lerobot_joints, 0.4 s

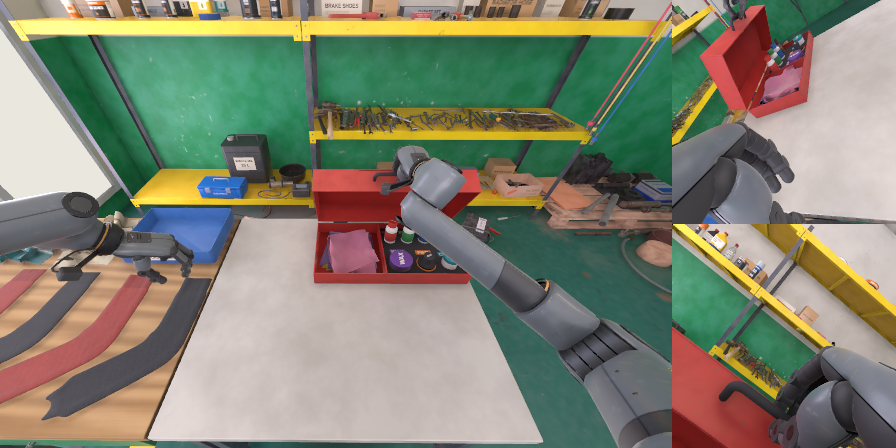R joints 37 42 -35 104 3 -59 57, 717 -166 1110, 56 1 -83, 83 0 56, 2, tips 18 39 123, 24 58 124, 6 57 124, -14 43 56. L joints 65 103 -81 109 133 -44 -59, 494 385 977, 0 0 -100, -54 84 0, 30, tips 17 -23 124, 26 -70 124, 6 -70 124, -13 -40 67. Torso joints 699. Base. Head 0 42. Camera 136 1 1461, 74 0 -67, 0 -100 0
{"right_j1.pos": 37.1, "right_j2.pos": 42.0, "right_j3.pos": -34.6, "right_j4.pos": 104.5, "right_j5.pos": 2.5, "right_j6.pos": -58.9, "right_j7.pos": 56.7, "right_grip.pos": 2, "right_thumb_x.pos": 17.6, "right_thumb_y.pos": 38.9, "right_thumb_z.pos": 122.5, "right_index_x.pos": 24.5, "right_index_y.pos": 57.5, "right_index_z.pos": 123.7, "right_middle_x.pos": 5.6, "right_middle_y.pos": 56.9, "right_middle_z.pos": 124.1, "right_ring_x.pos": -13.6, "right_ring_y.pos": 43.0, "right_ring_z.pos": 55.9, "left_j1.pos": 64.6, "left_j2.pos": 103.5, "left_j3.pos": -81.3, "left_j4.pos": 108.6, "left_j5.pos": 133.5, "left_j6.pos": -44.0, "left_j7.pos": -59.2, "left_grip.pos": 31, "left_thumb_x.pos": 16.8, "left_thumb_y.pos": -23.4, "left_thumb_z.pos": 123.7, "left_index_x.pos": 25.6, "left_index_y.pos": -69.7, "left_index_z.pos": 124.3, "left_middle_x.pos": 5.6, "left_middle_y.pos": -70.2, "left_middle_z.pos": 124.4, "left_ring_x.pos": -13.1, "left_ring_y.pos": -40.2, "left_ring_z.pos": 66.6, "t1.pos": 699.5, "forward.pos": 0.0, "left.pos": 0.0, "turn_left.pos": 0.0, "pan.pos": 0.1, "tilt.pos": 42.1}

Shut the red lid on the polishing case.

{"right_j1.pos": 27.1, "right_j2.pos": 43.6, "right_j3.pos": -34.1, "right_j4.pos": 113.2, "right_j5.pos": -8.1, "right_j6.pos": -57.1, "right_j7.pos": 61.8, "right_grip.pos": 0, "right_thumb_x.pos": 18.2, "right_thumb_y.pos": 49.5, "right_thumb_z.pos": 118.6, "right_index_x.pos": 24.7, "right_index_y.pos": 55.0, "right_index_z.pos": 122.3, "right_middle_x.pos": 5.6, "right_middle_y.pos": 52.3, "right_middle_z.pos": 122.0, "right_ring_x.pos": -13.5, "right_ring_y.pos": 43.1, "right_ring_z.pos": 55.8, "left_j1.pos": 64.7, "left_j2.pos": 103.9, "left_j3.pos": -81.2, "left_j4.pos": 109.1, "left_j5.pos": 133.4, "left_j6.pos": -43.9, "left_j7.pos": -59.0, "left_grip.pos": 31, "left_thumb_x.pos": 16.9, "left_thumb_y.pos": -23.4, "left_thumb_z.pos": 123.4, "left_index_x.pos": 25.7, "left_index_y.pos": -69.6, "left_index_z.pos": 124.3, "left_middle_x.pos": 5.6, "left_middle_y.pos": -70.5, "left_middle_z.pos": 124.3, "left_ring_x.pos": -13.4, "left_ring_y.pos": -40.0, "left_ring_z.pos": 66.2, "t1.pos": 698.5, "forward.pos": 0.0, "left.pos": 0.0, "turn_left.pos": 0.0, "pan.pos": 0.0, "tilt.pos": 42.0}
